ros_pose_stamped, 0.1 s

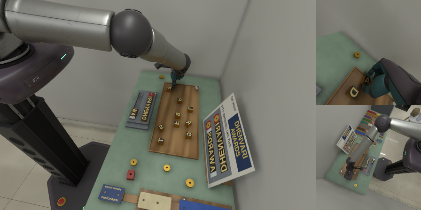R 484 419 28, 0 1 -100, -16 99 1, 11, tips 15 28 125, 15 64 126, 7 44 73, -10 40 66, -21 39 59. Base. Camera 546 -294 610, -14 67 -73, 98 22 1
pose: {position: {x: 0.4837, y: 0.4187, z: 0.0282}, orientation: {x: -0.080, y: 0.997, z: 0.003, w: 0.001}}
gripper: {position: 0.0112}
thumb: {thumb_x: 0.0150, thumb_y: 0.0276, thumb_z: 0.1245}
index: {index_x: 0.0150, index_y: 0.0639, index_z: 0.1259}
middle: {middle_x: 0.0065, middle_y: 0.0435, middle_z: 0.0734}
ring: {ring_x: -0.0100, ring_y: 0.0400, ring_z: 0.0656}
little: {little_x: -0.0211, little_y: 0.0388, little_z: 0.0593}
base: {forward: 0.0000, left: 0.0000, turn_left: 0.000}

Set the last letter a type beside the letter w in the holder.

pose: {position: {x: 0.4842, y: 0.4187, z: 0.0340}, orientation: {x: -0.080, y: 0.997, z: 0.003, w: 0.001}}
gripper: {position: 0.0000}
thumb: {thumb_x: 0.0150, thumb_y: 0.0375, thumb_z: 0.1225}
index: {index_x: 0.0160, index_y: 0.0549, index_z: 0.1239}
middle: {middle_x: 0.0065, middle_y: 0.0434, middle_z: 0.0708}
ring: {ring_x: -0.0100, ring_y: 0.0400, ring_z: 0.0631}
little: {little_x: -0.0201, little_y: 0.0388, little_z: 0.0567}
base: {forward: 0.0001, left: 0.0000, turn_left: 0.000}
